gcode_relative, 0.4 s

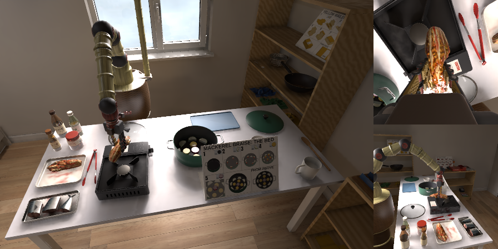R 699 -7 177, 0 -1 -100, -44 -90 0, 34. Base. Camera 1597 212 1022, -76 14 -63, 19 98 -1

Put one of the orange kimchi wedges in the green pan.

G91 G1 X-0.9 Y89.2 Z0.6 A-0.4 B-0.2 C14.5 S30.9
